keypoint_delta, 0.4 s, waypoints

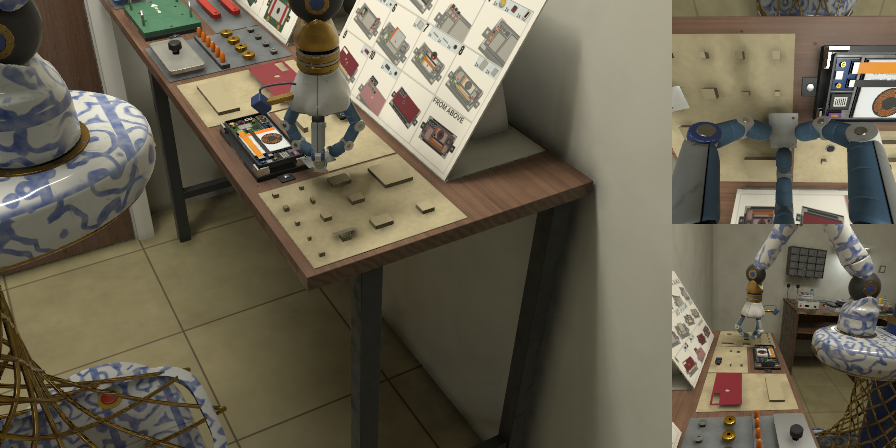R -29 597 964, 1 100 -1, 6 1 100, 27, tips 0 -23 132, 19 11 132, -17 10 132. Base. Camera 1436, -1 60 80, 100 2 0

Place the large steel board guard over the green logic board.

R422500584500501514498501484t500502499i497498499m502500499 B500500500
